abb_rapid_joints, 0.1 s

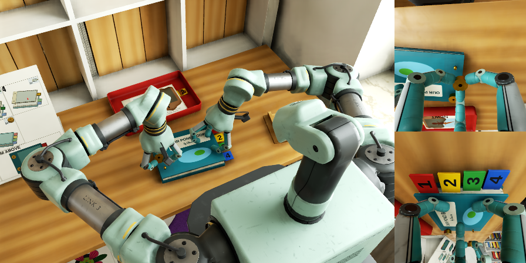R joints 74 35 -81 112 -124 84 88, 461 -46 40, 6 40 -91, -80 56 19, 45, tips 0 -30 134, 27 16 133, -26 15 133. L joints 84 32 -85 113 -133 114 160, 445 113 67, 1 0 -100, -46 89 0, 20, tips 0 18 131, 16 -9 131, -16 -9 131. Torso joints 279. Base. Camera -170 299 977, 56 -28 -78, -45 -89 0
T_ROB_R: MoveAbsJ [74.0,35.0,-80.6,112.2,-124.2,84.3,88.0], vmax, fine, tool0;
T_ROB_R: g_MoveTo 45.0;
T_ROB_R: Set_thumb [0.0,-29.9,133.6];
T_ROB_R: Set_index [26.7,16.1,133.0];
T_ROB_R: Set_middle [-26.4,15.2,132.8];
T_ROB_L: MoveAbsJ [83.7,31.6,-85.1,112.9,-132.9,114.4,160.2], vmax, fine, tool0;
T_ROB_L: g_MoveTo 20.4;
T_ROB_L: Set_thumb [0.0,18.5,130.9];
T_ROB_L: Set_index [15.9,-8.7,130.9];
T_ROB_L: Set_middle [-15.6,-9.0,130.9];
Set_torso [278.7];
Set_base [0.0,0.0,0.0];

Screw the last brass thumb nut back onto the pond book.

T_ROB_R: MoveAbsJ [73.3,35.1,-80.7,112.2,-124.4,83.8,88.2], vmax, fine, tool0;
T_ROB_R: g_MoveTo 49.1;
T_ROB_R: Set_thumb [0.0,-31.3,134.5];
T_ROB_R: Set_index [31.8,16.0,135.0];
T_ROB_R: Set_middle [-26.4,15.3,132.9];
T_ROB_L: MoveAbsJ [83.8,30.1,-85.4,113.9,-132.3,114.6,159.4], vmax, fine, tool0;
T_ROB_L: g_MoveTo 4.9;
T_ROB_L: Set_thumb [0.0,11.2,127.0];
T_ROB_L: Set_index [5.6,-2.9,124.3];
T_ROB_L: Set_middle [-5.2,-3.5,124.3];
